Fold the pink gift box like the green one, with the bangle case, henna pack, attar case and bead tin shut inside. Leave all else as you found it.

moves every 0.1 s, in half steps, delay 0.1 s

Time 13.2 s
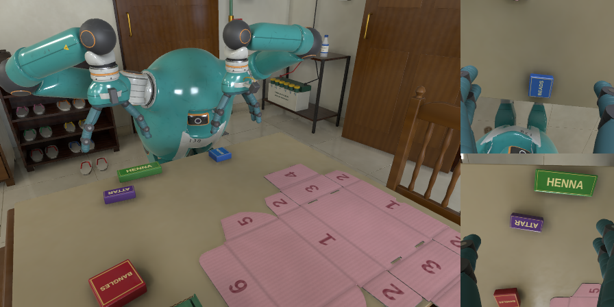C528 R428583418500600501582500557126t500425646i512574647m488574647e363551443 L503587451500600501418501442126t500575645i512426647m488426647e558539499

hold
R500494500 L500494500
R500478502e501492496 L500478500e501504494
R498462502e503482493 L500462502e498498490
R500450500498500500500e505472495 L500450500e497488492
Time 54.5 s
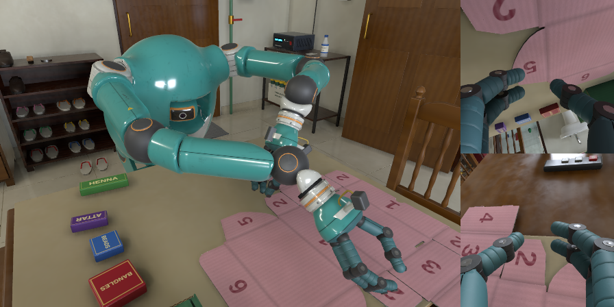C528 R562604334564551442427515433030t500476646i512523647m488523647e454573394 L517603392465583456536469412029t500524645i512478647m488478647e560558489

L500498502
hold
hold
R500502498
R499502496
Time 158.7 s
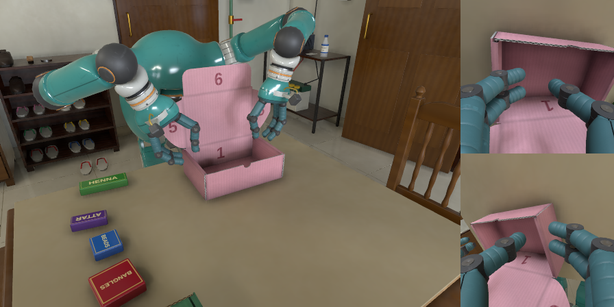C528 R472584398542589520412545484025t500478645i512521647m488521646e393555432 L523587435478597493420478444025t500521645i512479647m488479647e552526512

R470496426490518534500 L583496499504482497500
R475498441491516528500 L587494498504482497500e505502503
R483500462493510519500 L604492500504480497500
R493500483496504511500 L616490499503476495500
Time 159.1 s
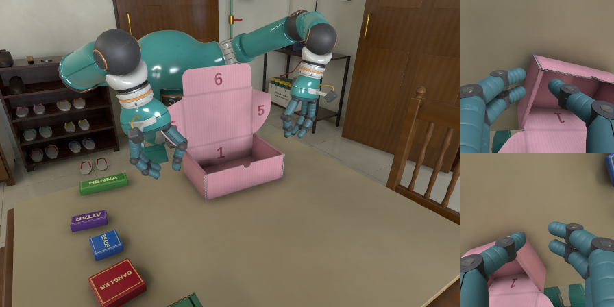C528 R465583382520597510402520494025t500478645i512520647m488521646e410546434 L543586435480598492428480433025t500521645i512479647m488479647e555527514

R499502494 L620494501503476495500
L591494500504482497500
L543498500
hold
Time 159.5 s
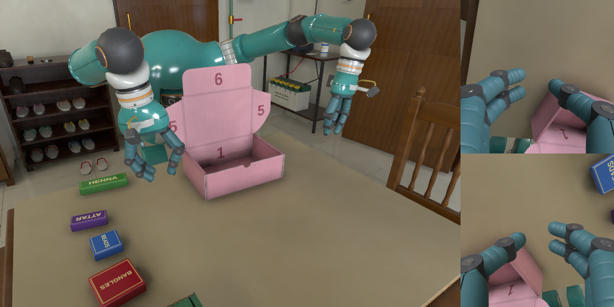C528 R463583380515598508401516496025t500478645i512520647m488521646e414544435 L567584435483598492440483422025t500521645i512479647m488479647e555532511

L500500498500498498500
hold
L500500500500500500500
hold
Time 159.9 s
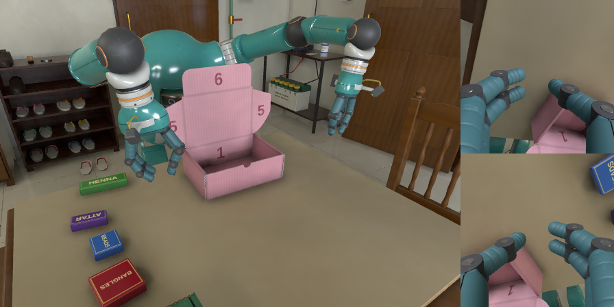C528 R464583380515599508401516496025t500478645i512520647m488521646e414544435 L568584435484598492441484421025t500521645i512479647m488479647e554532510

hold
R498500502
hold
hold
hold
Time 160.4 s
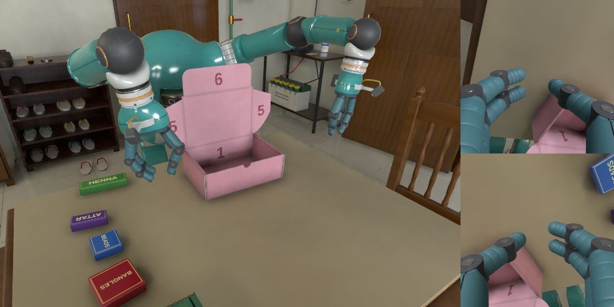C528 R463583380515599508401516496025t500478645i512520647m488521646e413544435 L568584435484598492441484421025t500521645i512479647m488479647e555532511

L500502498
R500502500e500496500 L500504498e498496498
Re498492500 Le498490498
Re498488500 L500502500e500486500
R500504500e498486502 Le500484500
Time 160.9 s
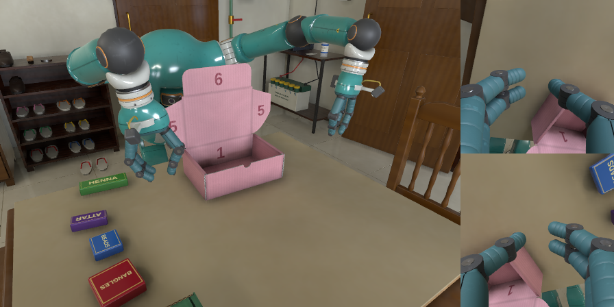C528 R463583380515599508401516496025t500478645i512520647m488521646e413543435 L568584434484598492441484421025t500521645i512479647m488479647e554531510

Re499484504 Le500482500
Re501482504 Le498482500
R500502500e501480506 Le496482499
R500502500e503482508 Le495484497
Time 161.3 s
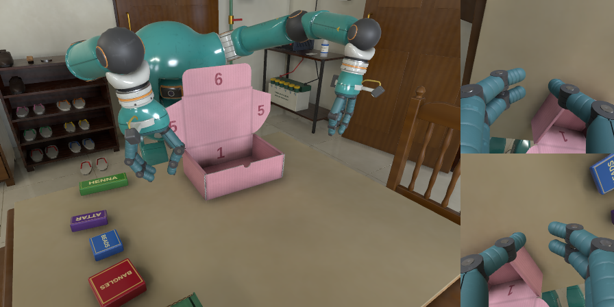C528 R463583380515598508401516496025t500478645i512520647m488521646e413540436 L568584434484598492441484421025t500521645i512479647m488479647e554527510

R500498500e505482507 L500500500e493484497
R500500500e507484507 L500498500e494488499
R500498498e507488507 Le496492499
Re503494506
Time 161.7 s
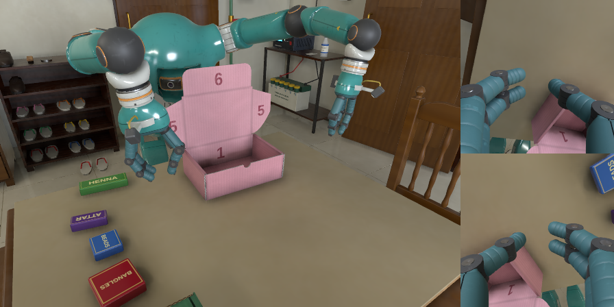C528 R463583380515598508401516496025t500478645i512520647m488521646e414536437 L568584435484598492441484421025t500521645i512479647m488479647e553524510

hold
hold
hold
R500498500 B505499502
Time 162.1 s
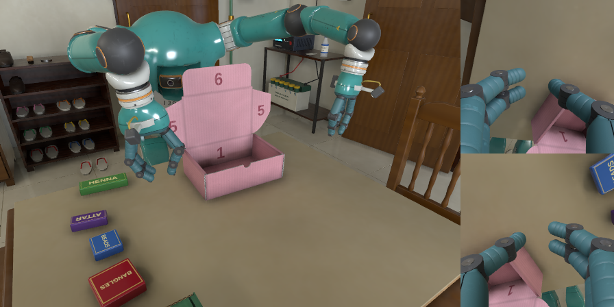C528 R463583380515599508401516496025t500478645i512520647m488521646e414535438 L568584435484598492440484421025t500521645i512479647m488479647e552523510

B518498505
B533496510
B546495514
B555494516
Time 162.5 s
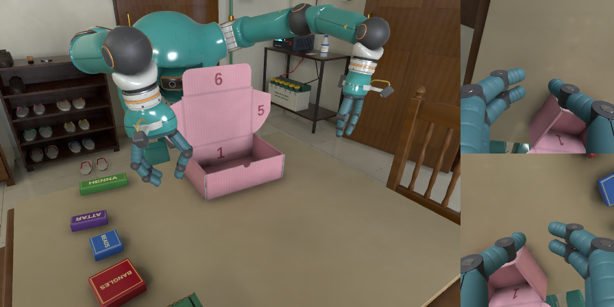C528 R470582372515599508401516494025t500478645i512520647m488521646e418535431 L573584429484598491442484420025t500521645i512479647m488479647e556523505

B557494516
B554494516
B545495514
B532496510
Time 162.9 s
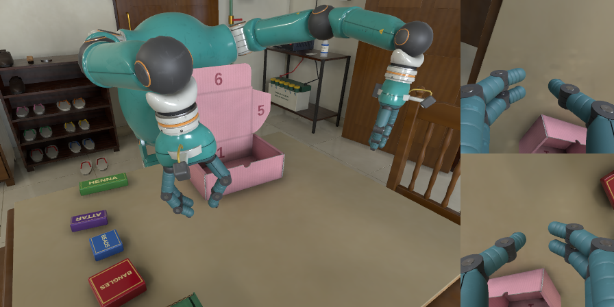C528 R488583351515598509402516489025t500478645i512520647m488521646e433535408 L588584412485598491446484417025t500521645i512479647m488479647e566523489

B516498505
hold
hold
hold
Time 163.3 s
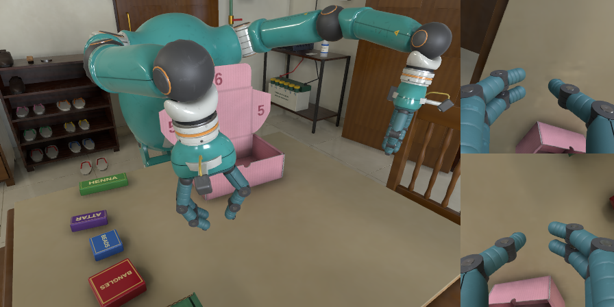C528 R493583346514599509402515488025t500478645i512520647m488521646e439535399 L592584409485598491447484417025t500521645i512479647m488479647e571523482

hold
hold
hold
hold
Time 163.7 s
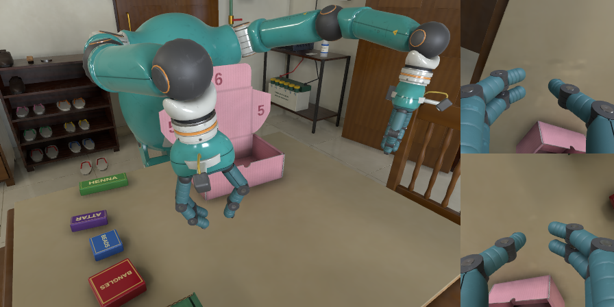C528 R492583346514599509402516488025t500478645i512520647m488521646e439535400 L592584409485598491447484417025t500521645i512479647m488479647e571523483

R457508496496484503500t500495500i500505500m500505500
R413516489493470507500t500487500i500514500m500513500
R388522486492464510500t500479500i500521500m500521500
R392520487494462509500t500475500i500525500m500525500
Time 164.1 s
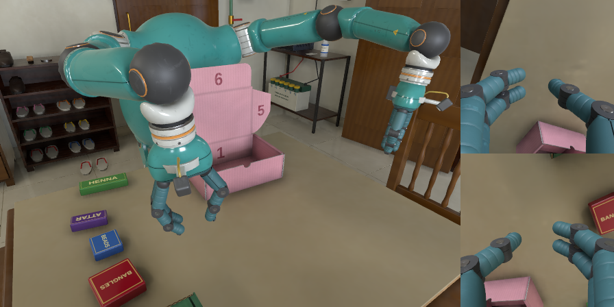C528 R481585345510599508404512474041t500470646i512529647m488528647e428537396 L592584409485598491447484417025t500521645i512479647m488479647e571523483

R396526488493462507500t500475500i500525500m500526500
R401532490491462508500
R404546489491464508500
R415550489491466506500i500504499
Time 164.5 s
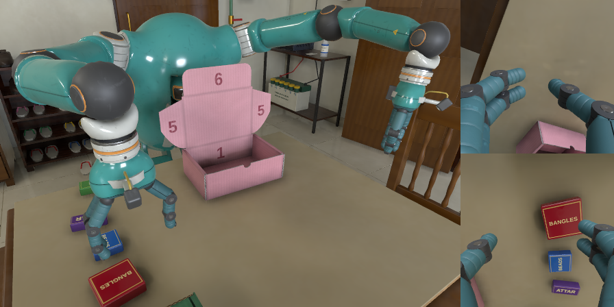C528 R458591342502600503415504447095t500443646i512555647m488556647e408539395 L592584409485598491447484417025t500521645i512479647m488479647e571523483

R448536493494478503500
R484512499498492502500
hold
hold
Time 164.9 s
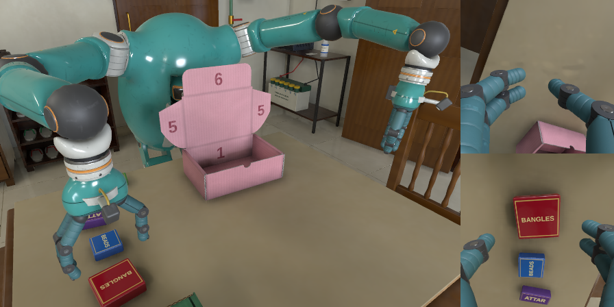C528 R449598341500600500423500437099t500442646i512558647m488558647e397541396 L592584409485598491447484417025t500521645i512479647m488479647e571523483

R498524498t500504500i500496500m500496500
R498546498t500506500i500497500m500498500
R498554498500498500500t500513500i500491501m500492501
R500548498t500501500i500497500m500498500
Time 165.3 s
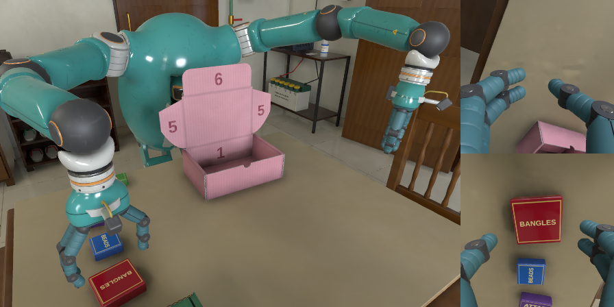C528 R449604341500600500423500437092t500446646i512555647m488555647e398543395 L592584409485598491447484417025t500521645i512479647m488479647e571523483

R500544498t500507500i500492500m500492500
R500538500t500495500i500502500m500501500
R500536500m500502500
R500532500
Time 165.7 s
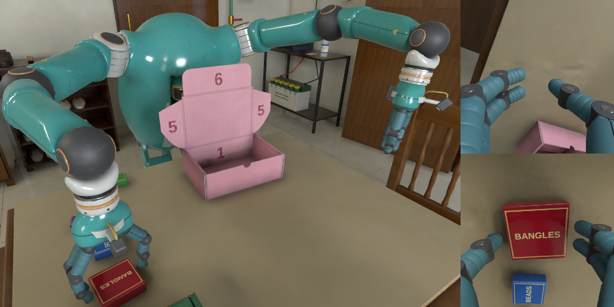C528 R449613340500600500423500436084t500449646i512550647m488551647e398548396 L592584409485598491447484417025t500521645i512479647m488479647e571523483

R500520500
R500506500
hold
hold
hold
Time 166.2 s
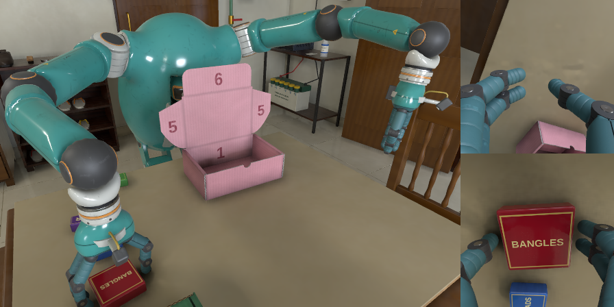C528 R449616341500600500423500436090t500446646i512553647m488553647e398550396 L592584409485598491447484417025t500521645i512479647m488479647e571523483

Rt500506500i500497500m500497500
Rt500507500i500496500m500496500
hold
Rt500502500i500496500m500496500
Ri500496500m500496500
Ri500496500m500496500
Rt500502500i500496500m500496500
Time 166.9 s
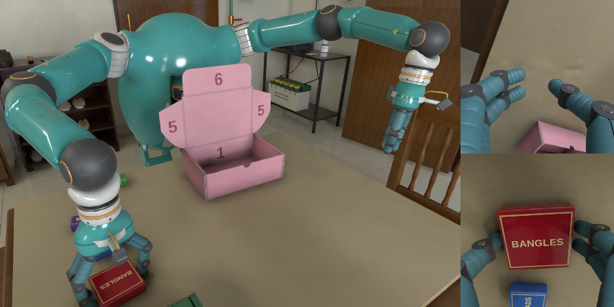C528 R449616341500600500423500436078t500452646i512547647m488547647e398550396 L592584409485598491447484417025t500521645i512479647m488479647e571523483

Ri500496500m500496500
Rt500503500i500496500m500496500
Rt500503500i500495500m500496500
Rt500499500i500500499m500500499
Rt500505500i500497500m500497500
Rt500511499i500493499m500493499
Rt500514498i500490499m500490499
hold
Rt500514498i500488499m500488499
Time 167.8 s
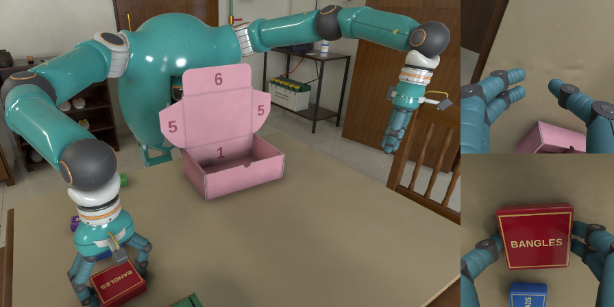C528 R449616340500600500423500436069t500456645i512542646m488542646e398550396 L592584409485598491447484417025t500521645i512479647m488479647e571523483

hold
Rt500514499
Ri500488499m500488499
R500498500
R500494500
R500476500
R500454500
R500428500
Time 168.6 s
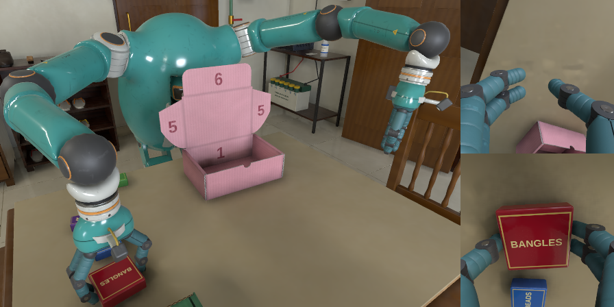C528 R449613341500600500423500436069t500456645i512542646m488542647e398549396 L592584409485598491447484417025t500521645i512479647m488479647e571523483

R500412502
R506410511
R514420524500502500500
R529444548500504500500
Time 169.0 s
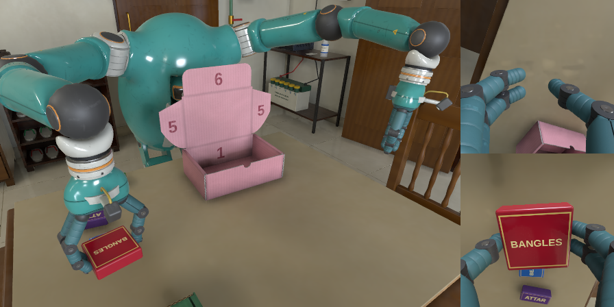C528 R450595342500600499423500436069t500456645i512542646m488542647e397541396 L592584409485598491447484417025t500521645i512479647m488479647e571523483

R541470572502504500500
R552488588502504500500
R558498595500506500500
R559500599500506500500
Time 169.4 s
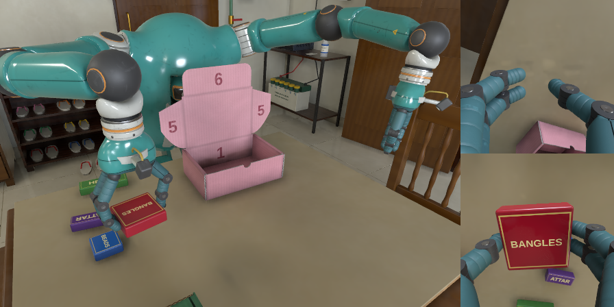C528 R459589358500600500421500439069t500456645i512542646m488542647e395538396 L592584409485598491447484417025t500521645i512479647m488479647e571523483

R559500601500506500500
R561500599502506500500e528498495 L500500500
R561500599502506500500e536496496
R561500599502508500500
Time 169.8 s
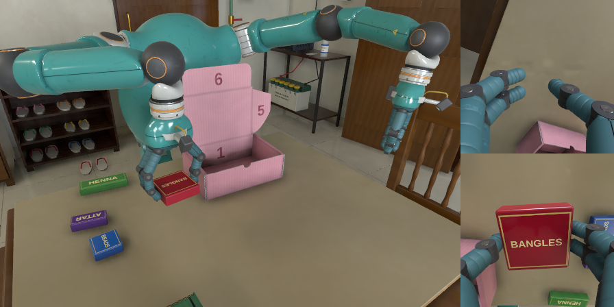C528 R472590379500600500418499442069t500456645i512542646m488542647e398538396 L592584409485598491447484417025t500521645i512479647m488479647e571523483

R561500599
R559504599500506500500
R559500599500508498500
R559498599
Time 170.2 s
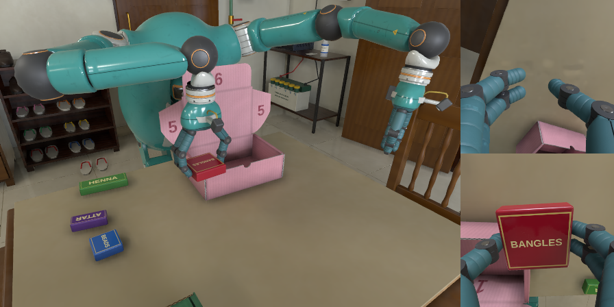C528 R485590401500600499416499446069t500456645i512542646m488542647e409539395 L592584409485598491447484417025t500521645i512479647m488479647e570523483

R559500599502506500500
R561500599502506500500
R561500599500506500500e588496517
R561498599500506500500e589492522
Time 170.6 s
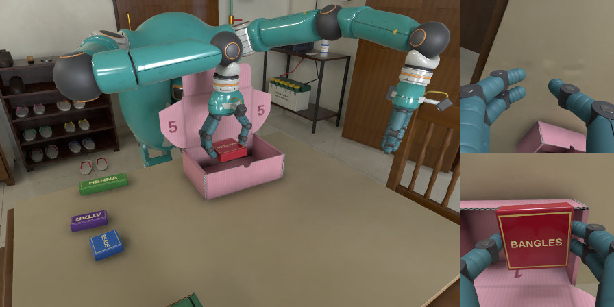C528 R498590422500600500413500450069t500456645i512542646m488542647e425540396 L592584409485598491447484417025t500521645i512479647m488479647e570523483

R555498592502506500500
R535498559
hold
hold
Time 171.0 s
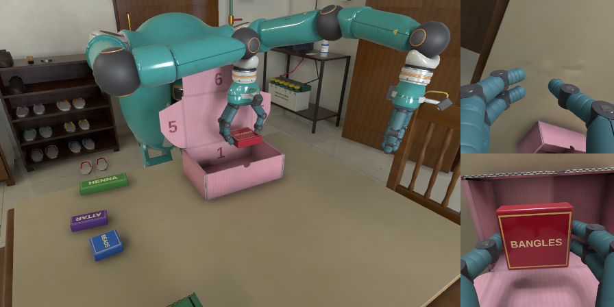C528 R507590438499600500412499453069t500456645i512542646m488542647e442539401 L592584409485598491447484417025t500521645i512479647m488479647e571523483

hold
R498526502
R498554502
R496566503
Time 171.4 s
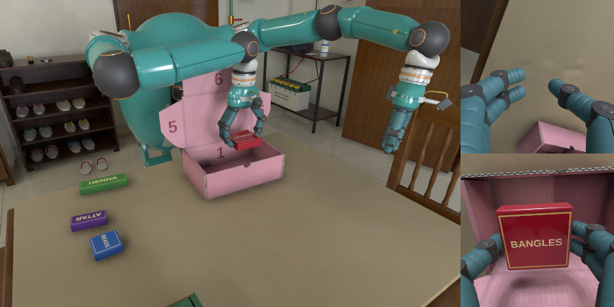C528 R507593438500600500412500453069t500456645i512542646m488542647e442541401 L592584409485598491447484417025t500521645i512479647m488479647e570523483

R498562500
R500562500
R500558500
R500546500
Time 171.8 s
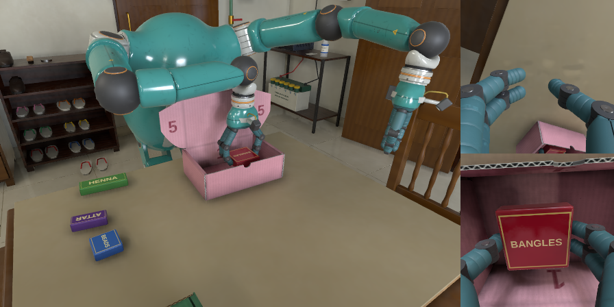C528 R506607438500600500412500453069t500456645i512542646m488542647e441549401 L592584409485598491447484417025t500521645i512479647m488479647e571523483

R500536500
R500528500
R500522500
R500512500
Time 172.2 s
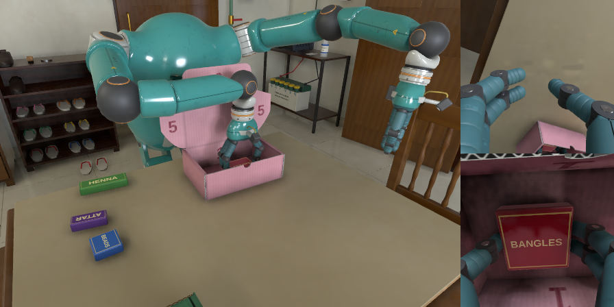C528 R506615438500600500412500453069t500456645i512542646m488542647e441554401 L592584409485598491447484417025t500521645i512479647m488479647e571523483

hold
hold
R500502500t500507500i500494500m500494500
Rt500501500i500500501m500499500
Rt500499500i500502500m500502500
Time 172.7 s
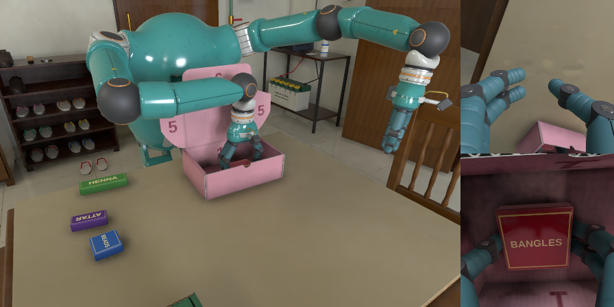C528 R506616438500600500412500453070t500455645i512542647m488542647e441554401 L592584409485598491447484417025t500521645i512479647m488479647e571523483

Rt500498500i500503500m500503500
Rt500497500i500503500m500504500
Rt500495500i500505500m500505500
Rt500497500
hold
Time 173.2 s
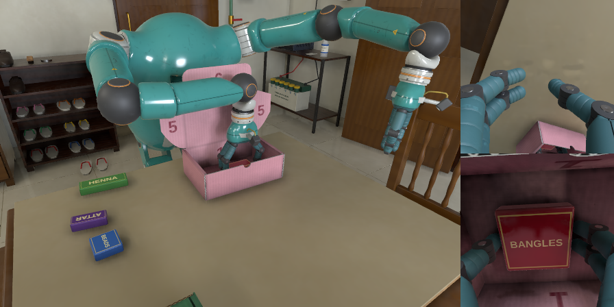C528 R506616438500600500412500453080t500450646i512547647m488547647e441555401 L592584409485598491447484417025t500521645i512479647m488479647e571523483

hold
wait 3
R500490500
R500474500
R500448500
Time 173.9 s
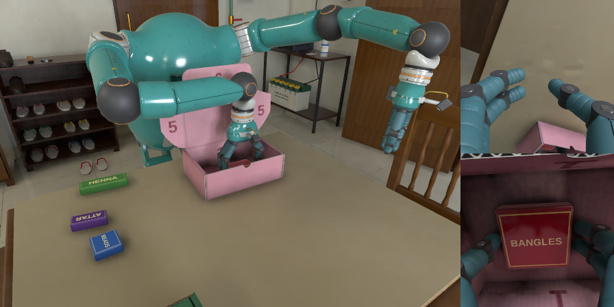C528 R506614438500600500412500453082t500450646i512549647m488549647e441554401 L592584409485598491447484417025t500521645i512479647m488479647e571523483

R500422500
R495408497
R488410488
R470432469
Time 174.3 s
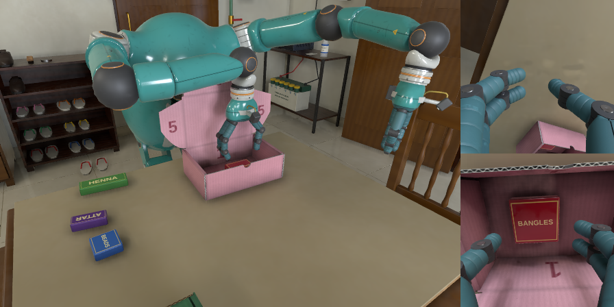C528 R506598438500600500412500453082t500450646i512549647m488549647e441546400 L592584409485598491447484417025t500521645i512479647m488479647e571523483

R447460444
R430484427
R420496419500498500500
R416502416e392488487
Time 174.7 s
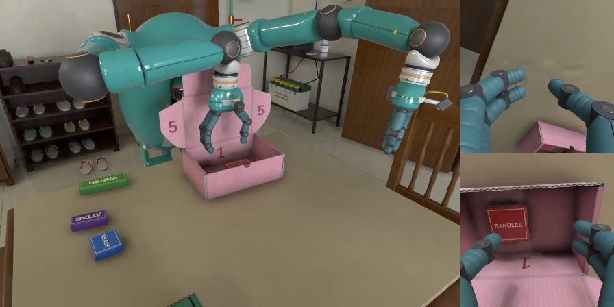C528 R494590425500600500412500453082t500450646i512549647m488549647e428541396 L592584409485598491447484417025t500521645i512479647m488479647e571523483

R416502416e389488494
R418502417500498502500
R418502415
R417500413
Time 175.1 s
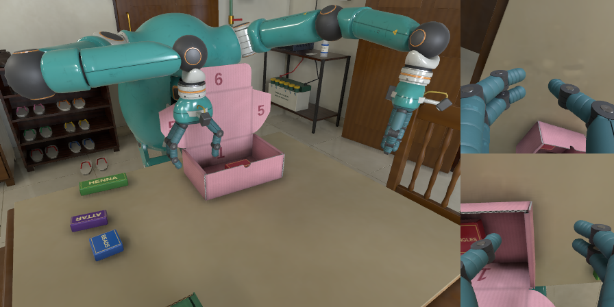C528 R476591407500600501413500451082t500450646i512549647m488549647e404539395 L592584409485598491447484417025t500521645i512479647m488479647e571523483

R418500415
R418502417498498500500
R418502415
R418504415500498502500
